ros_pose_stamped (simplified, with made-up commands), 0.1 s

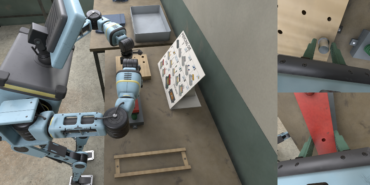R 481 11 937, 0 0 -100, 100 0 0, 52. L 476 261 885, 0 0 -100, 0 -100 0, 39. Base. Camera 446 -709 1757, 7 66 -75, 99 -11 -1
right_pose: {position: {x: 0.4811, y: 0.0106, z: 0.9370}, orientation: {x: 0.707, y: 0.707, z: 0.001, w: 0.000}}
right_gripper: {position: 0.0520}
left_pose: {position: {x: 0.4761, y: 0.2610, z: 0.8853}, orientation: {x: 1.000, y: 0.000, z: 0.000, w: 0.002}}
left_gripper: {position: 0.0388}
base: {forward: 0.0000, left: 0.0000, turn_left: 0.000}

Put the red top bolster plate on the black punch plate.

right_pose: {position: {x: 0.4804, y: 0.0110, z: 0.9397}, orientation: {x: 0.707, y: 0.707, z: 0.001, w: 0.001}}
right_gripper: {position: 0.0418}
left_pose: {position: {x: 0.4754, y: 0.2606, z: 0.8861}, orientation: {x: 1.000, y: 0.000, z: -0.001, w: 0.001}}
